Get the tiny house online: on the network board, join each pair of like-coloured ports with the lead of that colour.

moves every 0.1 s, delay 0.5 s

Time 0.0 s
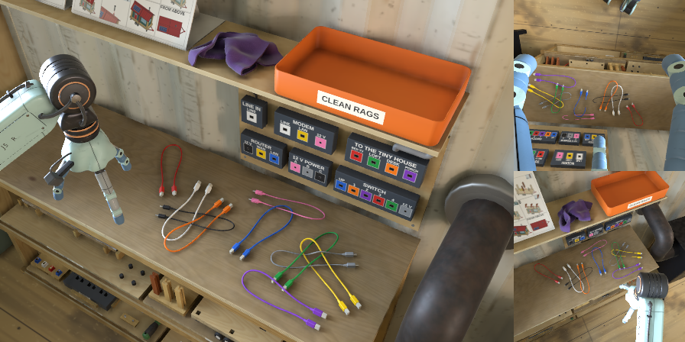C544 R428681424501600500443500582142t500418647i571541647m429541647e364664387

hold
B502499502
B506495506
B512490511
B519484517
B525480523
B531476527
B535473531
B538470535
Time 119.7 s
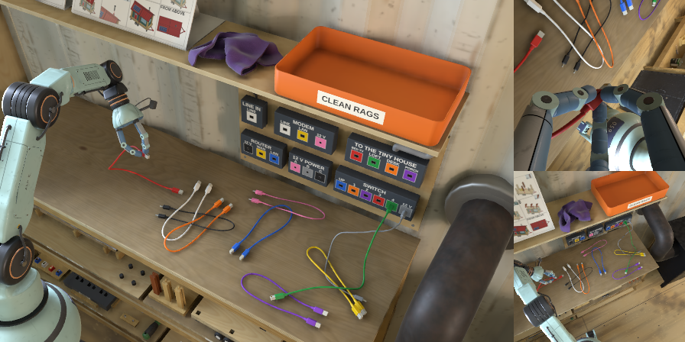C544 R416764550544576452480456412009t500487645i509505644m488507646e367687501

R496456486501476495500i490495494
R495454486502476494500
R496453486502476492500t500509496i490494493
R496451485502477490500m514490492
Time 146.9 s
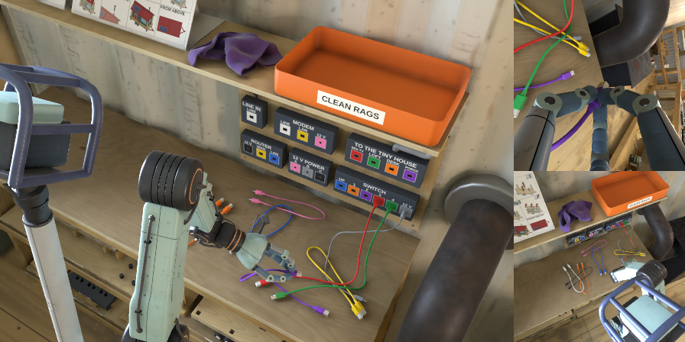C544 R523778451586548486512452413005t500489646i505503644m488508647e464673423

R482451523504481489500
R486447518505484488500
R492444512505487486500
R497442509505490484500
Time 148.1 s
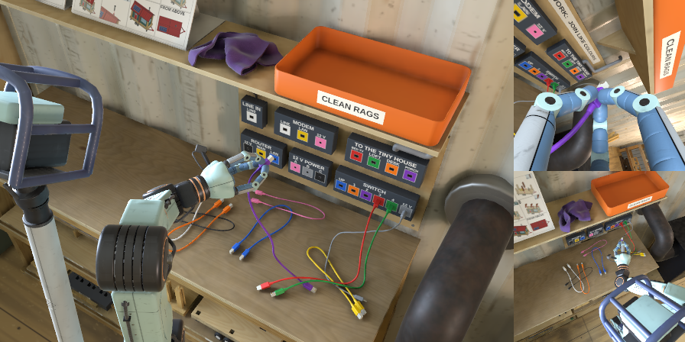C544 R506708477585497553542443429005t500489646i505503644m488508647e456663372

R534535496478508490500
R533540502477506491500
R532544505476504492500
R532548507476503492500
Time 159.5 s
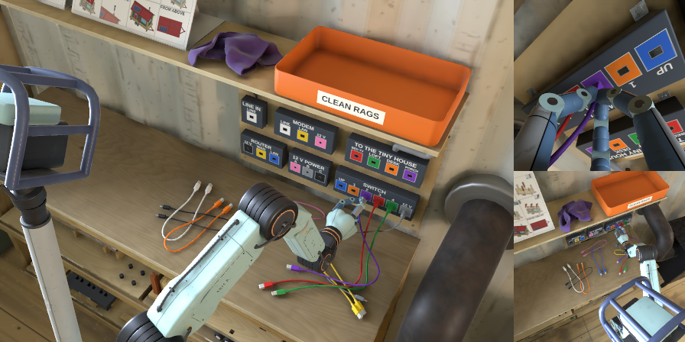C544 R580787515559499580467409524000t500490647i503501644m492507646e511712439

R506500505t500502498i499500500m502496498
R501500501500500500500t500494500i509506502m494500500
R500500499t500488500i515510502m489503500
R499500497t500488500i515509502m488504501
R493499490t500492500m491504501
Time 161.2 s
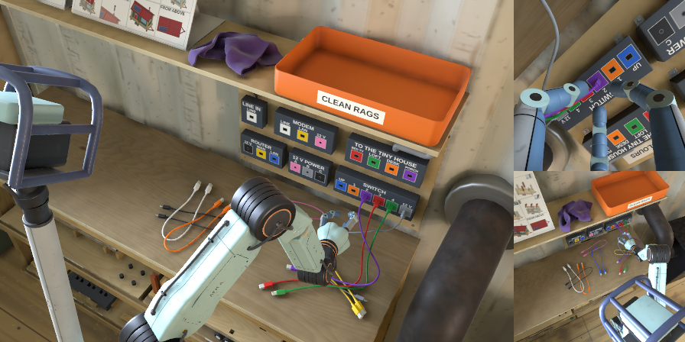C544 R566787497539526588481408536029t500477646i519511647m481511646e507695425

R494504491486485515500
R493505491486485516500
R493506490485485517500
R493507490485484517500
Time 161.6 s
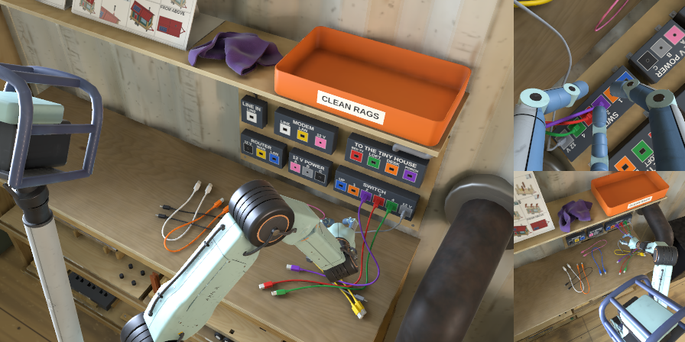C544 R562789491511550586492414551029t500477646i519511647m481511646e506689417

R492508491485484517500
R492509491486485517500
R491510491486485517500
R490512492486484517500
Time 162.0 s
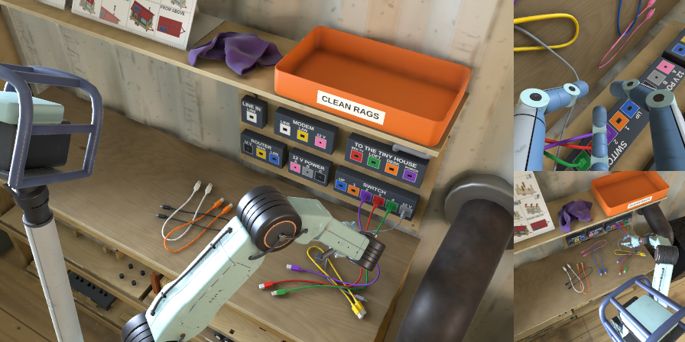C544 R558791487480566572498426567029t500477646i519511647m481511646e509692416

R490513493486485516500
R489516493486486515500
R487518494487486515500
R486521496492491511500
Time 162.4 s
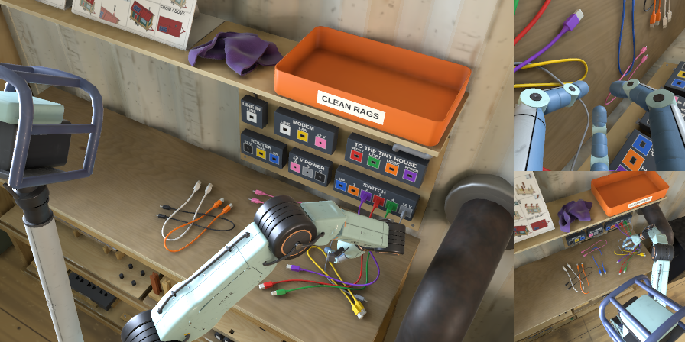C544 R554794482449571549498442582029t500477646i519511647m481511646e518704420

R486521498497496505500
R491513499
R497504500500499500500
hold
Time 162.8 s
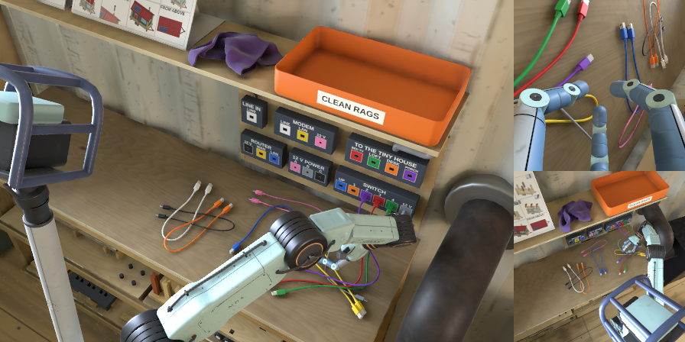C544 R549800478425563519490460591029t500477646i519511647m481511646e526723427

hold
R492508502501503502500t500499500i502501500m498501500
R483516504501505503500
R479519505
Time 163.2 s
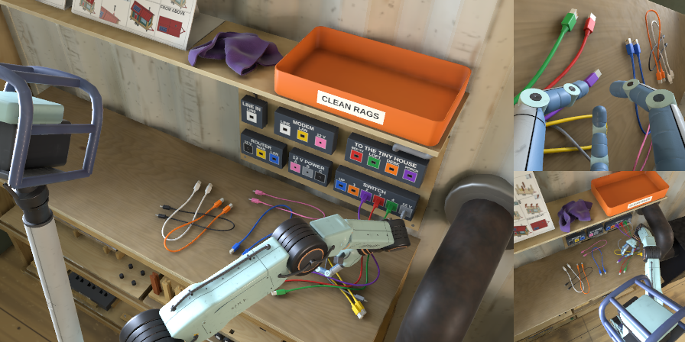C544 R544807476420558511487464593029t500477646i519511647m481511646e527733431

R480518505500501500500
R486515503
R494511501
R498506500
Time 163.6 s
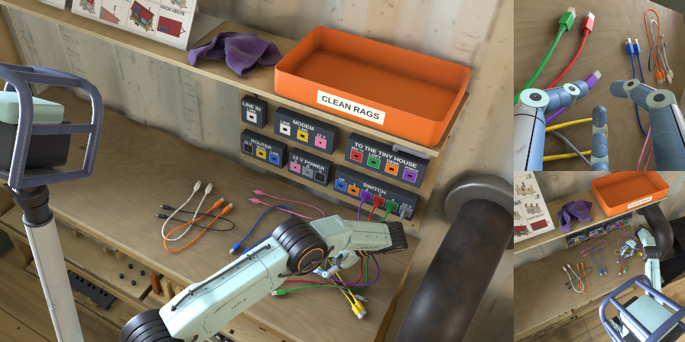C544 R542810477419557513490464593030t500477646i520512647m480512646e527733431

hold
Rm498499501
Rm497499501
Rt500505500i495497500m502496501
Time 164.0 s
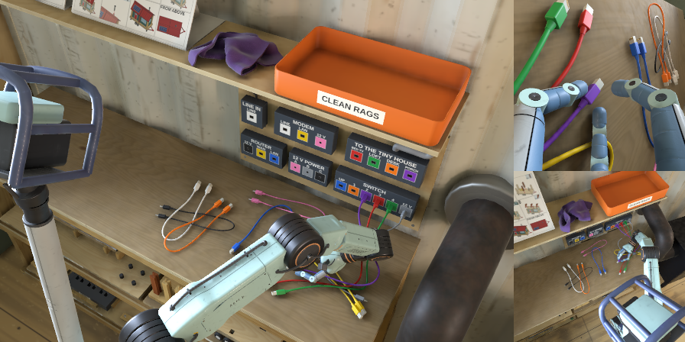C544 R534817479418556515492463593032t500476646i521512647m479512646e525732433

R498501499t500511500i489494500m508493501
R497502499t500511501i489494500m508493501
R498502499t500502499i497498498m502497499
R499503500t500506497i492495496m508494496
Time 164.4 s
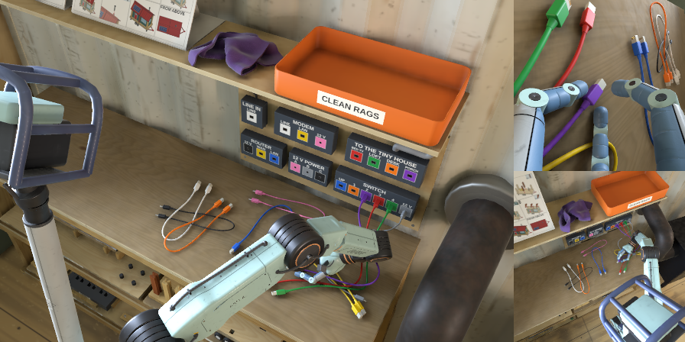C544 R534818479419556515492463593031t500476646i521512647m481513646e525732433

Rt500510496i490494495m511492494
R500503500t500510497i490494496m511491495
Rt500510496i492495496m511490494
Rt500510496i494496497m512488493
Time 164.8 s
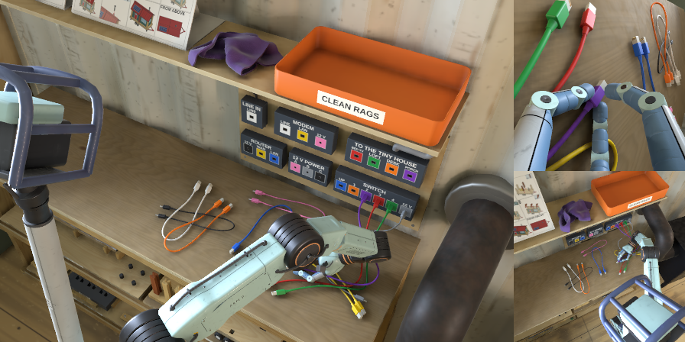C544 R534818479419556515492463593014t500485648i512507647m487509648e525732433

R500499501m512488492
R500497501
R500497500t500510495
R500498500
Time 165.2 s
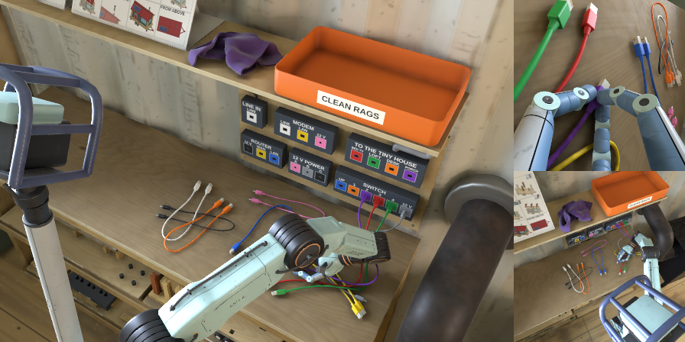C544 R534819478418556515492463593006t500488646i504503643m489511647e525732433

Rt500508497i498499499m509490495
hold
R500501500t500507497i499500499m508491495
R500504500t500506497i501500500m506492496
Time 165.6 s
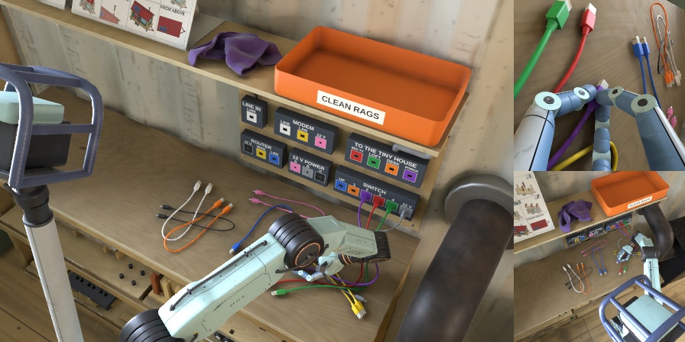C544 R534818479418556515492463593005t500488647i504502643m490511647e525732433

R500506500t500505498i502501501m505492497
R500504500
Rm505492497
Rt500503499
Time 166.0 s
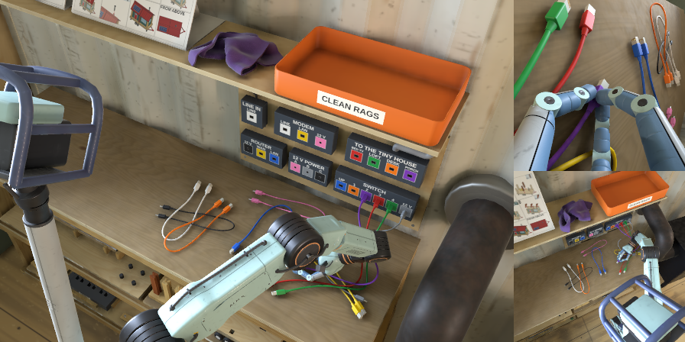C544 R534818479418556515492463593005t500487647i504502643m490511647e525732433

Ri501501501m504492497
hold
Ri501501501
Ri499500500m505491497
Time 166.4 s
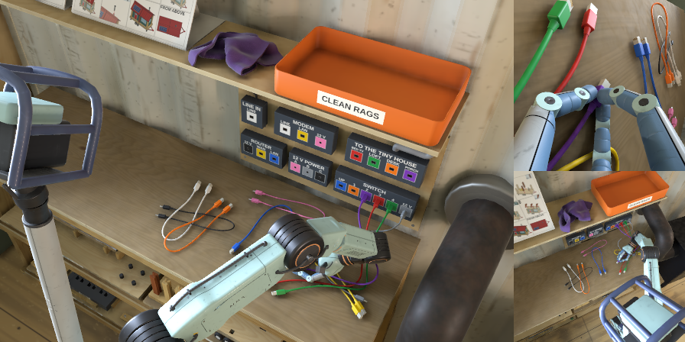C544 R533819478418556515492463593006t500488647i505503644m489512648e525733433

Rt500507497i495497497m509489494
Rt500510495i491495494m513487491
hold
Rt500510495m513487491
R500500501
R500497501
R500496500
hold
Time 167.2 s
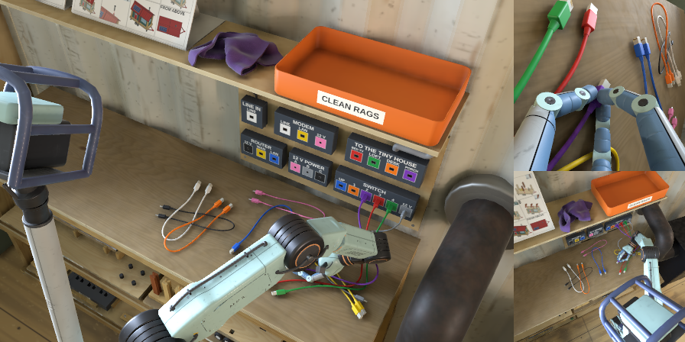C544 R533819478418556515492463593005t500489647i505503644m490512648e525733433

hold
hold
R505491502t500509496i496497498m511488493
R510480502500501500500i495497497m512488492
R516471501500506500500t500510495m512487492
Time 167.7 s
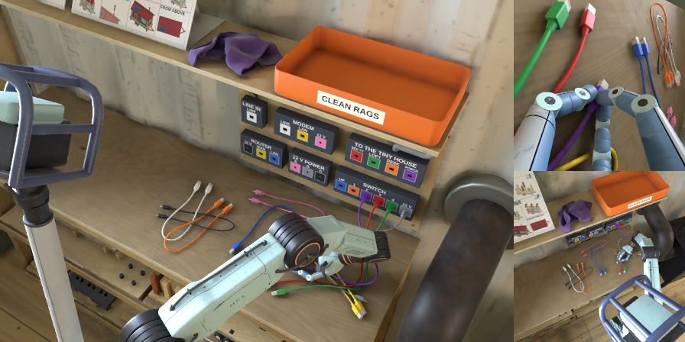C544 R533818478418556515492463593005t500489647i504502643m490511647e525732433

R521465501501512501500
R526463501501519501500m512488492
R527464500501524501500
R526467499502526502500
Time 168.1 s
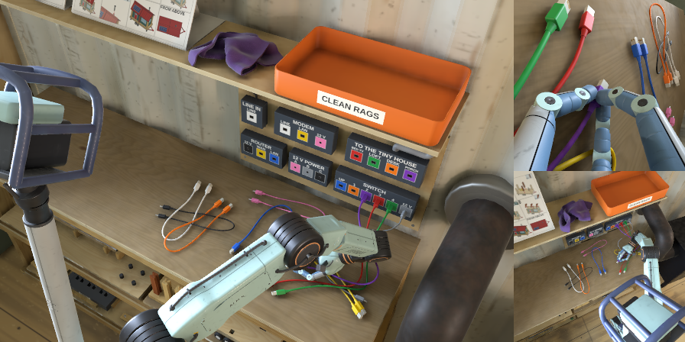C544 R534816479418556515491463593005t500488647i504502643m490511647e525731433

R525470500502526502500
R524474501501526501500
R523476501501526501500
R522476501502526501500
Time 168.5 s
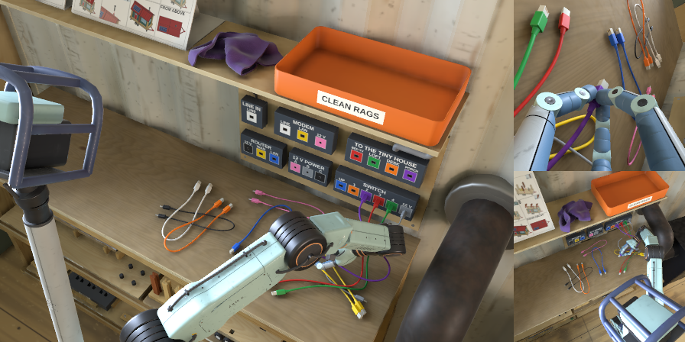C544 R543802480422555529508463592005t500488647i504502643m490511647e526723427

R522477501502526501500
R521478502501526502500
R521478502501526501500
R522478503502526501500
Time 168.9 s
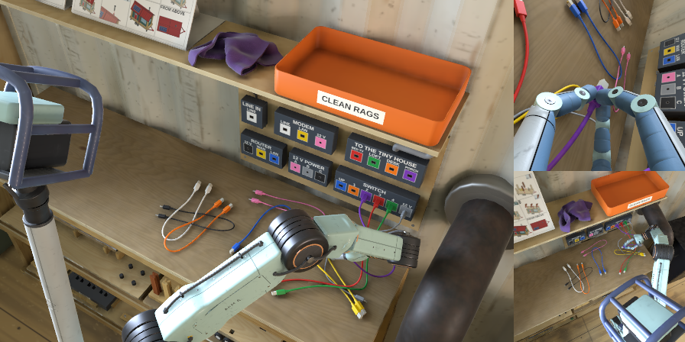C544 R555788481438553558543461581005t500488647i504502643m490511647e524711418

R522478504502527501500t500511494i494497496m513487491
R523479505501527501500t500512494i493496496m514487491
R524478506501526501500t500513493i491495494m515486490
R526477507501526501500t500514492i490494493m517485488
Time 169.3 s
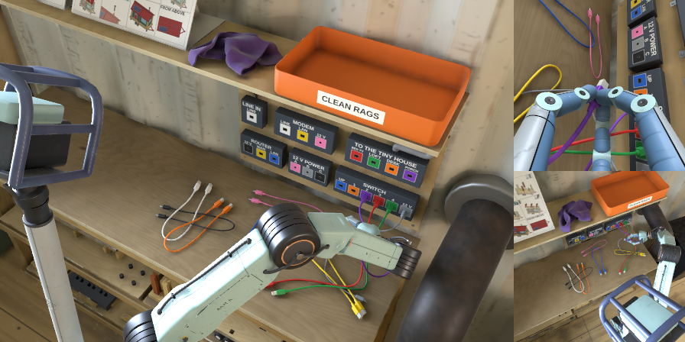C544 R565778482464550579572461557005t500488647i504502643m490511647e518699412

R528476509501526501500
R530475512501526501500
R532475516501524501500t500514493
R531479519501519500500
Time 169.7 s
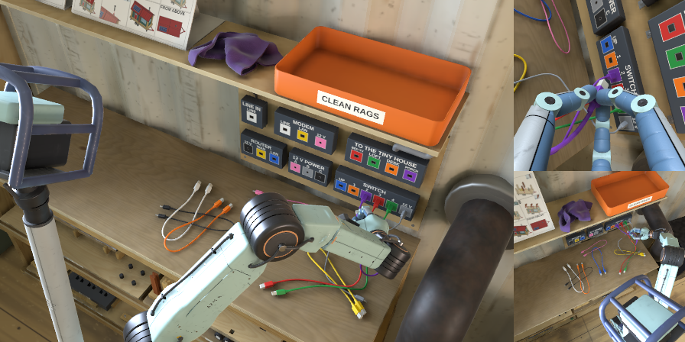C544 R576768484498547588589461523004t500488647i503502643m490511647e510689409

R528484520501512500500
R522490520501506500500
R515495517
R507498510
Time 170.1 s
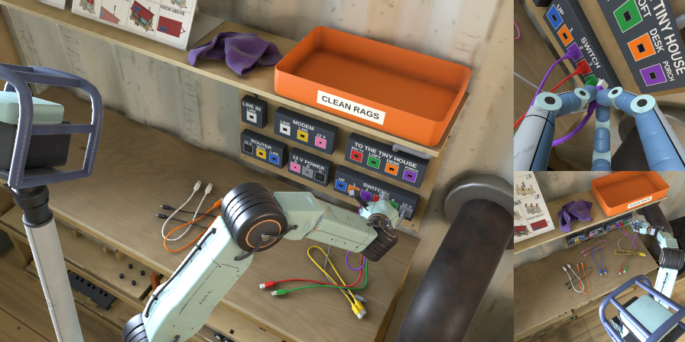C544 R589758488530546583592463487004t500489646i503502643m490511647e502683410

hold
R500500500
hold
hold
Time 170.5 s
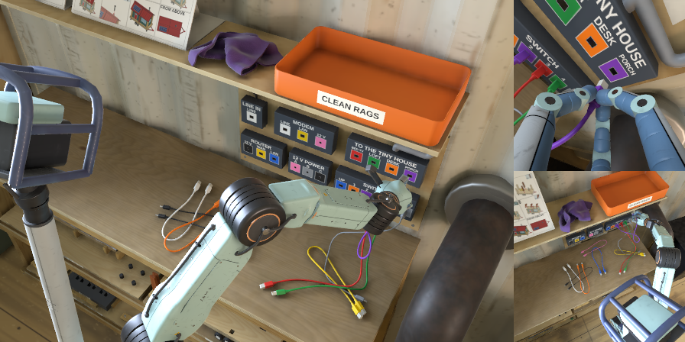C544 R601750496546545577588465468004t500488647i503502643m490511647e502685414

hold
R502498504498499496500
R503497508496499493500
R503499507497499494500
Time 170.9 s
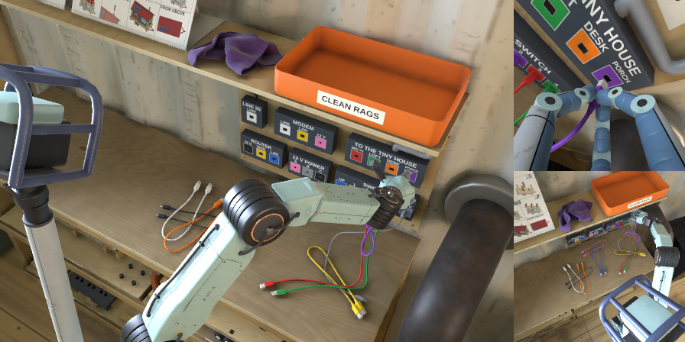C544 R603750498546545577588464468004t500488647i503502643m490511647e503686415

R502500504
R502501501
R502501501
R502501502
R502501502
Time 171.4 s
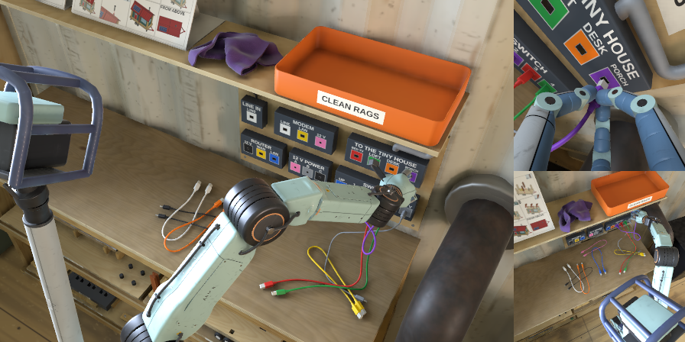C544 R604749500548544576586459470004t500488647i503502643m490511647e503687416

R503501503
R503502503
R503502504
R503501505
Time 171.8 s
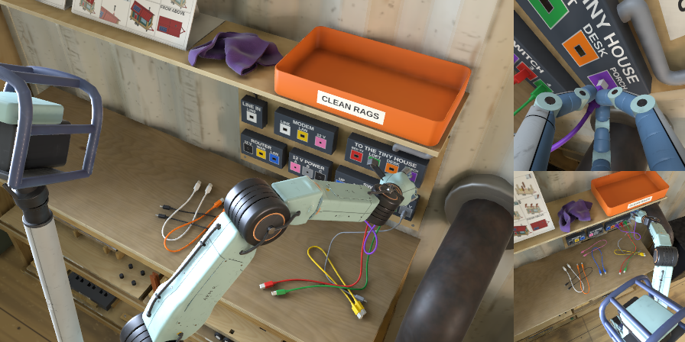C544 R605749500548544576585457471004t500488647i503502643m490511647e504688417

hold
R504501505t500515492i492495495m518486488
hold
hold
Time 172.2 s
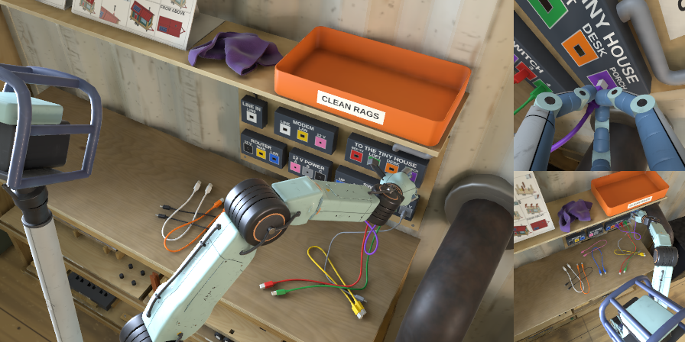C544 R605749500548544576585457471004t500488647i503501643m489511647e504688417

R502501505t500517491i490495494m521485487
R500499503499501500500m521485486
R500499503t500517490i490494493
R501499504499501500500t500517491m520485486
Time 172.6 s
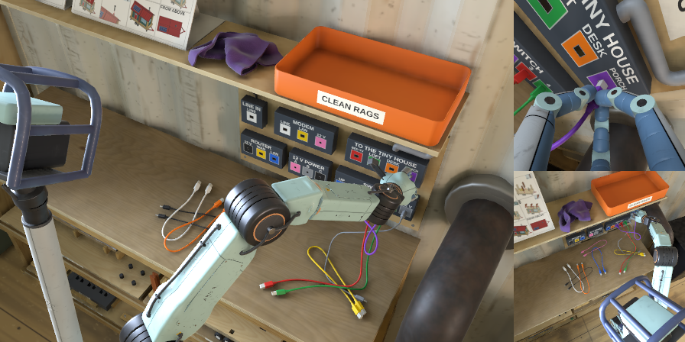C544 R605749501548544576585457471003t500488647i502501642m489510647e504688417

R502500504499500500500t500516491i491494494m519486487
R502500503499500500500
R503501502
R503502502
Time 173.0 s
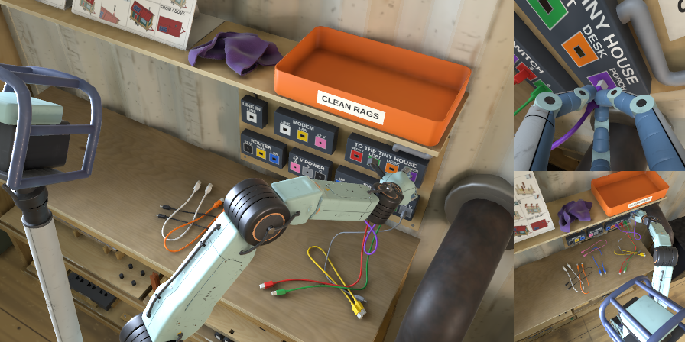C544 R605749501549545575585456470003t500488647i502501643m489510647e504687417

R502503503
R501502504
R500501504
hold
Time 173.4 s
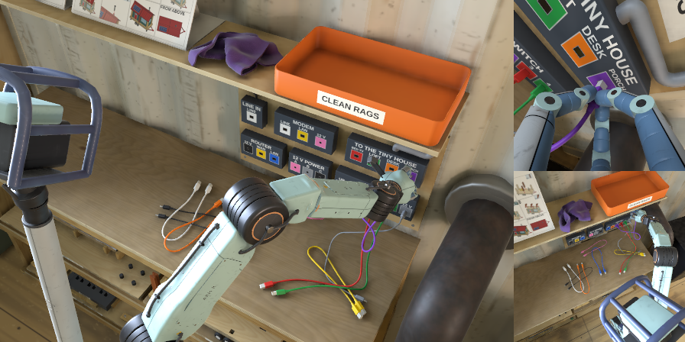C544 R605749501549546574585456470003t500488647i502501643m490510647e503687417

R501500503
R502500503
hold
Rt499515492i492494494
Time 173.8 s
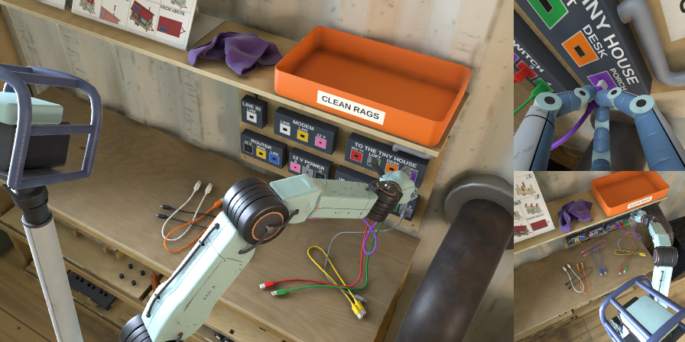C544 R605749501550546574585456470003t500488647i502501643m489510647e503687417

hold
hold
R501501502
R500501500
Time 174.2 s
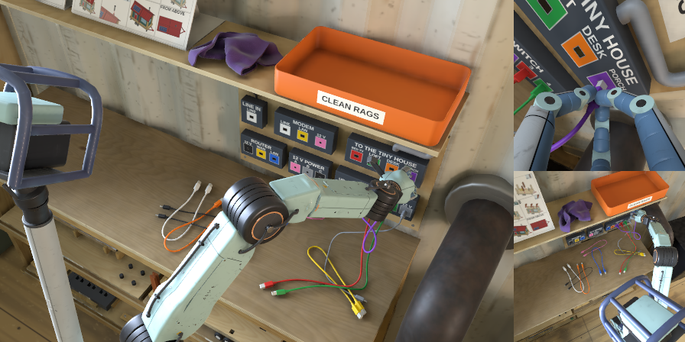C544 R605749501550546574585456470003t500488647i502501643m489510647e503687417

R500502500
R500502500501500501500
R501502500
R502501501
hold
R501500502
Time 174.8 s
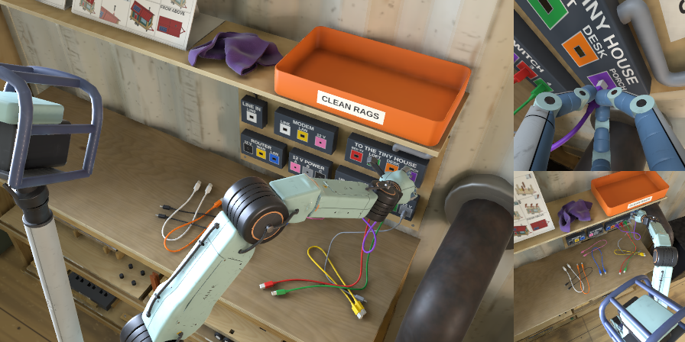C544 R604749501550546574585456470004t500488647i503502643m490511647e503687417

hold
R501501503
hold
R502501503
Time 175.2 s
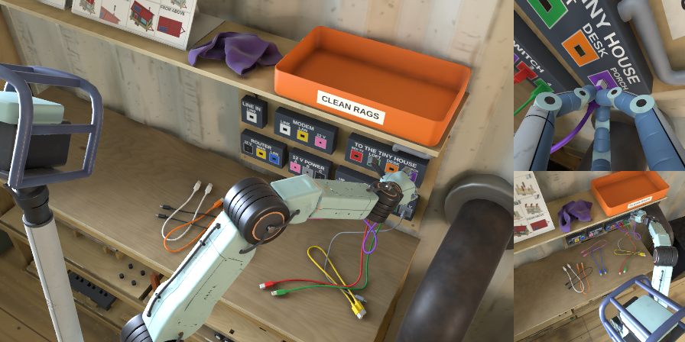C544 R605749501549546574585457470004t500488647i503501643m490511647e503687417

hold
R502501503
R502501504
hold
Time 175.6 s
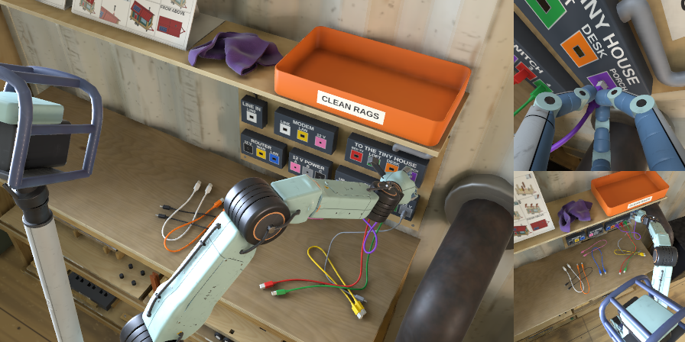C544 R605749501549546574585457470004t500488647i503502643m490511647e504688417

hold
hold
R501501502
hold
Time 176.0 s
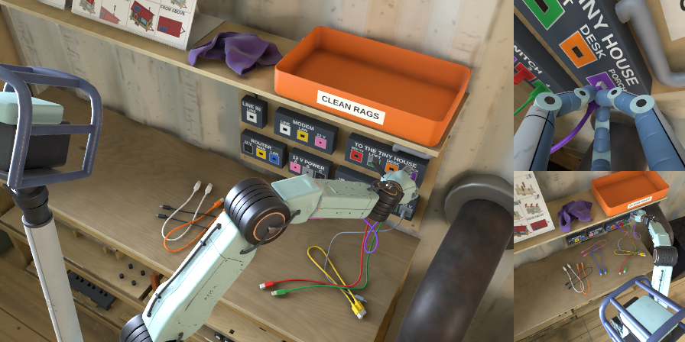C544 R605749501549546574585457470003t500488647i502501643m490511647e504688418

Rt499512494i494496496m515489491
Rt500504498i498498498m505496497
R502501502t500499500i501501500m499500500
Rt500497500i503502500m497501500
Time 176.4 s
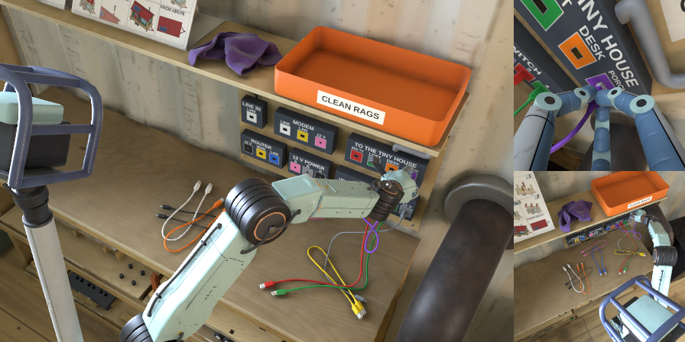C544 R606749502549546574585457470003t500488647i503501643m490511647e504688418

R501501502501499500500t500495500i505503501m496502500
R499503500503499499500t500493499i511506502m494501499
R499503498506499497500t500495500i510506503m495499499
R498503497507499496500t500498500i508505503m498498499
R498503496507499495500i505503502m500498500
